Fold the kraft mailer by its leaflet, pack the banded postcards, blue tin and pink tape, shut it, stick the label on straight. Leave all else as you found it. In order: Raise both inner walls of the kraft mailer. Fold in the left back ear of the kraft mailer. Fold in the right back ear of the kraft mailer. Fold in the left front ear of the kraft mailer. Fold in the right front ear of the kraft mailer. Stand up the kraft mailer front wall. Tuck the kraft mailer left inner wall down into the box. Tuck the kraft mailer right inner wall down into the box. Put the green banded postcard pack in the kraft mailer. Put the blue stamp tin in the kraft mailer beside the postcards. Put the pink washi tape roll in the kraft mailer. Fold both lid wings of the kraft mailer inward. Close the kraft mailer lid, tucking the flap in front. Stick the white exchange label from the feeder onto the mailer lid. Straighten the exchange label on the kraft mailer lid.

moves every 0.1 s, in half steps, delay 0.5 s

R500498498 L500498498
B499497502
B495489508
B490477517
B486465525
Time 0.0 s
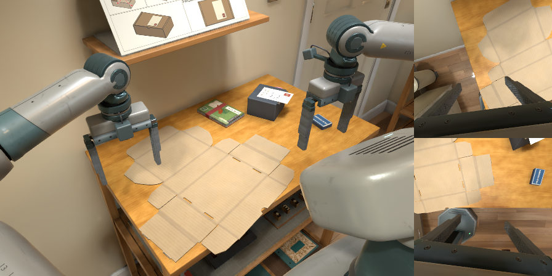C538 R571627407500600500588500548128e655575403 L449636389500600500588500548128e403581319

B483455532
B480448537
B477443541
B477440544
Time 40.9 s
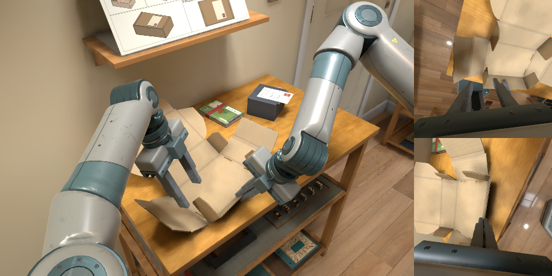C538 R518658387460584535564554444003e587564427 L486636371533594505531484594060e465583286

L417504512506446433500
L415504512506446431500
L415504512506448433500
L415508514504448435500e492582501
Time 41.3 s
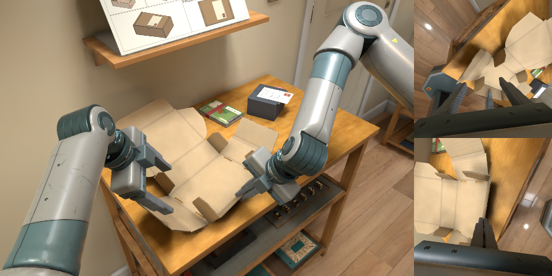C538 R518658387460584535563554444003e587564427 L472632370538586534485469594095e461588266

L421526515503454441522e493596509
L431554516501464454500e499610522
L446586516496478466500e503604544
L458610519493488479500e505586562
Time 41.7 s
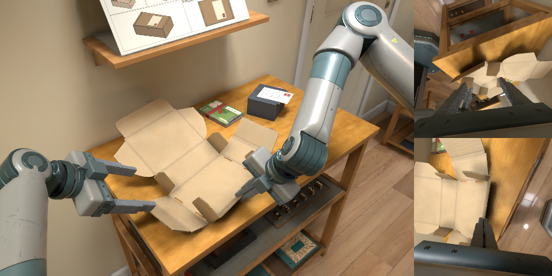C538 R518658387460584535564554444003e587564427 L457633372555565553444482581095e459598261

L474602517494494487500e507558556
L489564509e502534538
L498524502
hold
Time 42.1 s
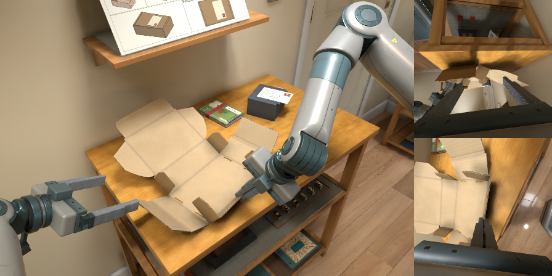C538 R518658387460584535564554444003e587564427 L443639375558545568423504563117e458613262

hold
hold
hold
hold
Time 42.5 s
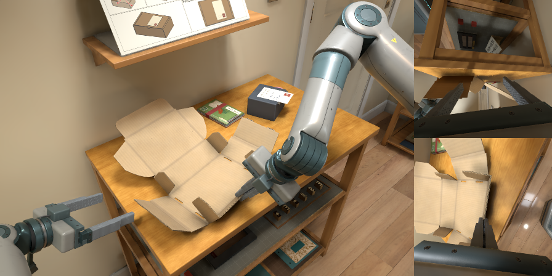C538 R518658387460584535564554444003e587564427 L438655377559542569421512560117e459625270

L504496502
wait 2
L532498533498506498503e506514538
L560500563497510494505
L583500587495512493500
L587496591493510491500
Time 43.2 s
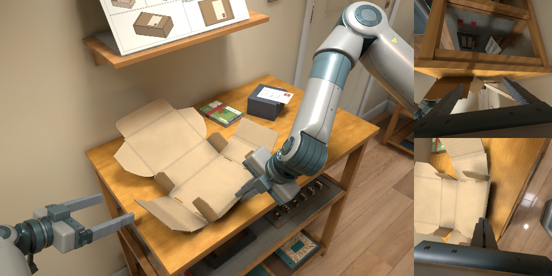C538 R518658387460584535564554444003e587564427 L438655377559542569421512560117e459626269

L589486586488506485500
L588476578486502482500
L572468550493500489500
R502500500498498498500 L552464516502500502487e495488491
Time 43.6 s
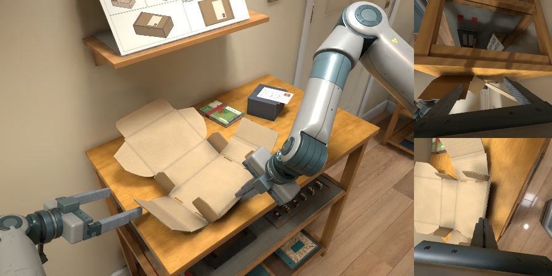C538 R518658387460584535564554444003e587564427 L444655384562542566423514563122e459627274

R498500500489498489500 L535468490514500514500
R494500503479498478500 L530472478519500524472
R493500507472498471500 L531478476521500528500
R491500509470498469500 L531482474523500527485
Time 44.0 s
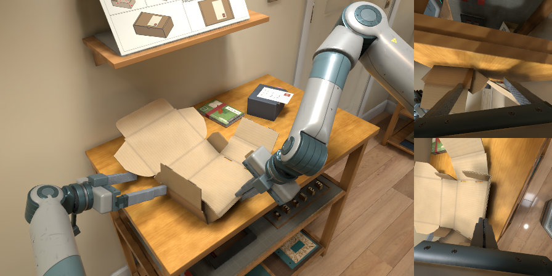C538 R518658387460584536563554444003e587564427 L459653399568541561427525564122e461628286

R491500509470498467500 L531484474523500525500
R491500509470498467500 L529488476523500524489
R491500509470498467500 L528488479521500522500
R493500509472498471500 L526492483516500516491
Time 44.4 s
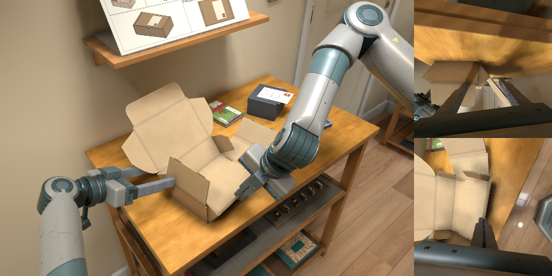C538 R517657388467589530567545441003e588564428 L465648397564542564426514565093e460627280

R495500507482498480500 L528488499502502504500
R498502502491500491500 L532486516491502489500
L538484534493502475500e501502544
L545488541502502468500
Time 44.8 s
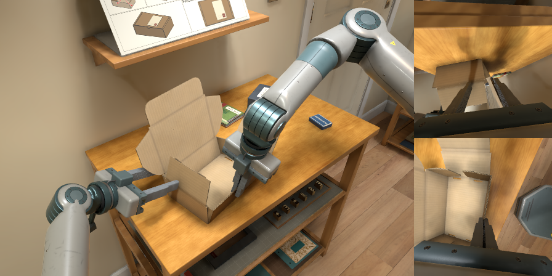C538 R515657389486598513574519435003e589569432 L470645393557542570425493566067e459628267

L547500539514502466500
L540514534521502469497
L537522526525502471500e522596520
L535524522523502475500e529604521
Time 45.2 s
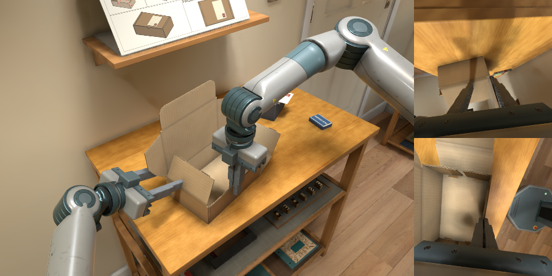C538 R514656390497600503575504434003e587574433 L473644393557542571425491565058e459628263

L522524514516500482500
hold
hold
hold
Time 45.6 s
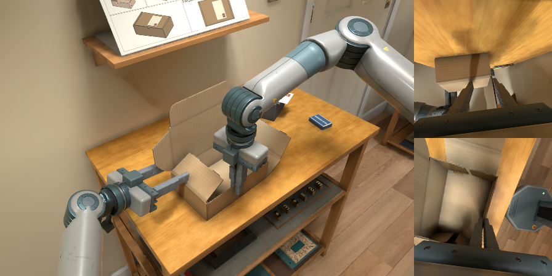C538 R515656390499600502574503433005e587574433 L478643398563526573425499566056e460634268

hold
hold
R496500500500496502520
hold
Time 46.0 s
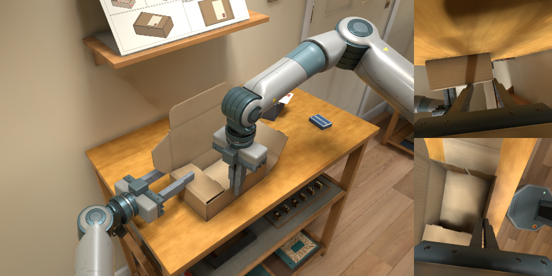C538 R515656390498600502574503433005e587574433 L480645400565512575424500565056e463647270

hold
hold
R500478502500496500500e501486494
R500440500502490500500
R491418495502476500540
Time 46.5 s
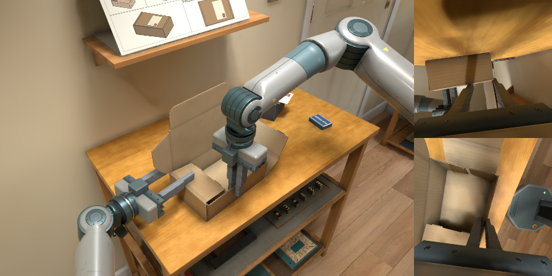C538 R514657390497600502574503433024e587574433 L481645400565512575424500565056e463647270

R481426490502456500540
R468452488502438500540
R462476486502426498513
R458486485502420498500
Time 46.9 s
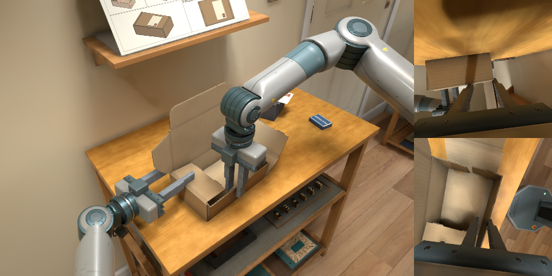C538 R514655390497600502576503435025e587574433 L481645401565512575424500565056e463647270

R456490487502418498500
R454494487502416498500e457524475
R455498491502416498500
R453502491500418498500
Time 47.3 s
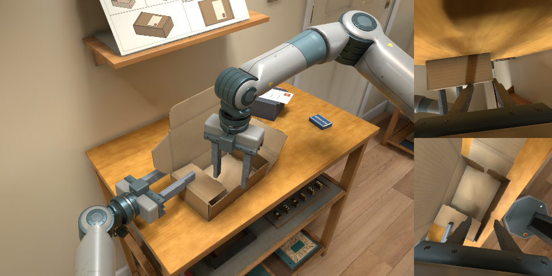C538 R510644388497600502591504458065e586570430 L481645400565512575425500566055e463647270

R453506493498418498500
R455516495498422498500
R459530495500430498500
R471532495500448500500
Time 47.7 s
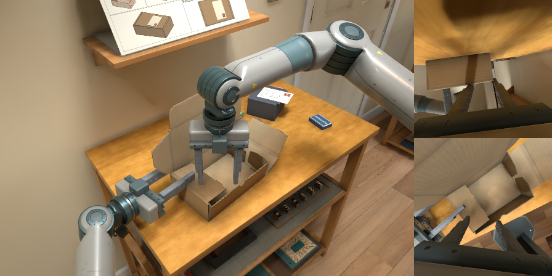C538 R502642386498600502600502507076e579574426 L481645400565512575425500566056e463647270

R484522498500470500500
hold
hold
hold
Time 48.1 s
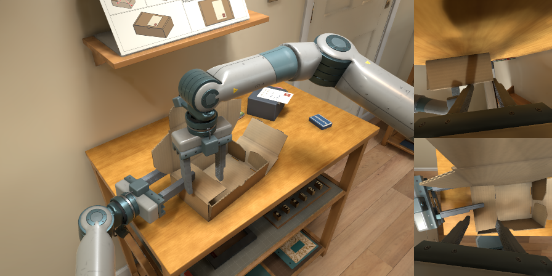C538 R493644385499600500585501553076e571579422 L481645400565512575425500566056e463647270

hold
hold
hold
R504498502
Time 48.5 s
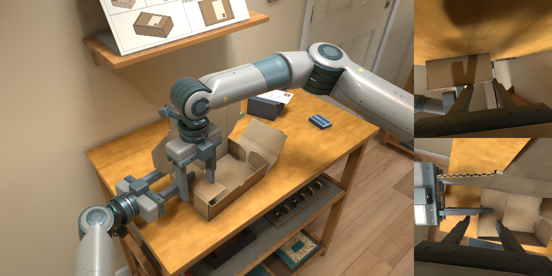C538 R490648384500600500574500568076e568584420 L481645400565512575425501566056e463647270

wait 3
R510520503496498504500 L500514502498500502503
R517542504493496509490 L500522504
R517554504489496511500 L500532504
R508552501487498512485 L500540504
R500552498487500510500 L500542502
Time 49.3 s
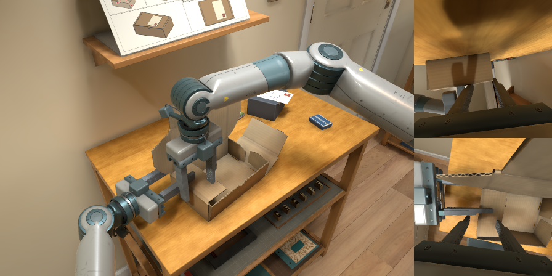C538 R490648384500600500574500568076e568584420 L481645400565512575425501566056e463647270

R491558489487500510485 L502544504
R488558487e504538514
R491550489494500503479e496530504
R491550489e494526501
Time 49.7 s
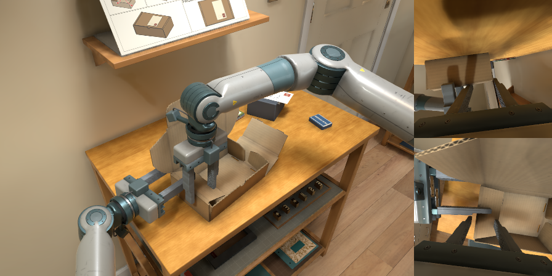C538 R493652385495600497572506569055e571587425 L481645400565511575425501566059e464648270

Re496526502
R491546491494500503500
L505540505
L505522505
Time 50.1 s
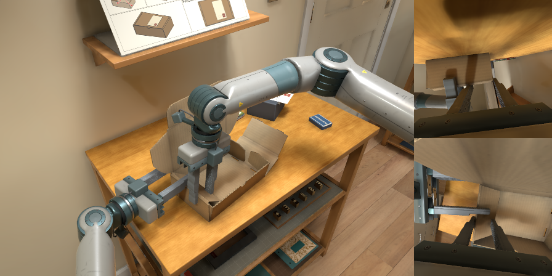C538 R492655384490599492572513568045e573590428 L481645400566511575425502566058e464648271

L505504505
L505500505
R493542493496500502500
R491540489505500493500
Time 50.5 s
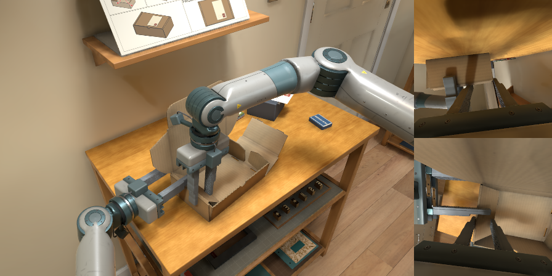C538 R492656384491599493572511569043e572590427 L481645400566511575425502566059e464648271

R489536489514500484490 L502500504502500502500
R488532487512500484490
R489528489505500493490 L500500500
R495526493498500502490
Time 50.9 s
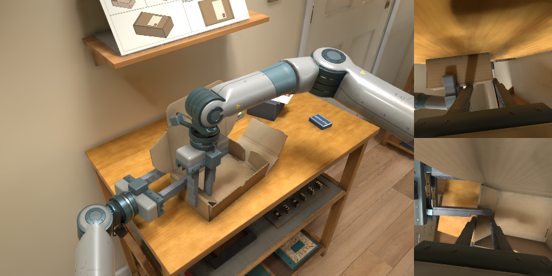C538 R491656384491599493572511569041e572590427 L481645400566513574425502566059e464647271

R498524496496500504490
R498524496496500504490
hold
R500522496
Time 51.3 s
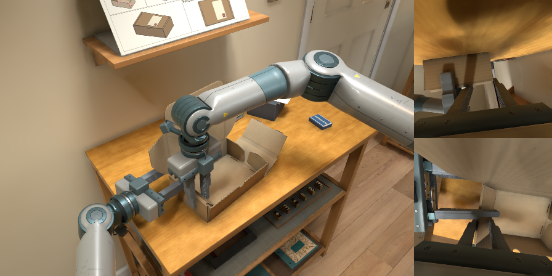C538 R490657383501600501572498569034e566588420 L481645401565512575425500566059e464647271

hold
hold
R500520496498500502490
hold
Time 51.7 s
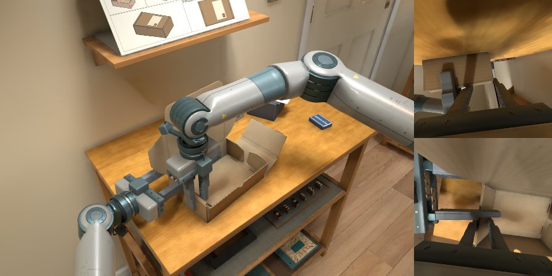C538 R490658383501600501573499569032e565589419 L481645401565512575425500566059e464647271

hold
hold
R502516498498498502510
R502516498498498500506
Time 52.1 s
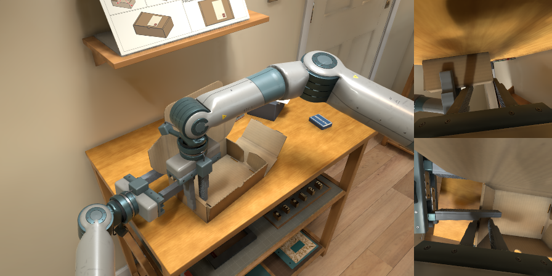C538 R489658382500600501573499569030e565589419 L481645401565512575425500566059e464647271

hold
hold
R502506502496500504500 L504502500
R507506505487500514500 L504520500
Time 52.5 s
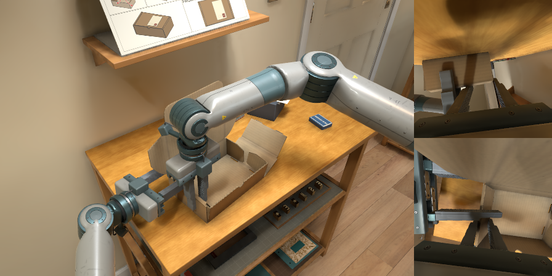C538 R489659382500600501573499569029e565589419 L481645401565512575425500566059e464647271

R511508509480500522500 L504534500
R511506509482500520500 L504536502
R509504509489500511490
R505504505495502505490 L496536496
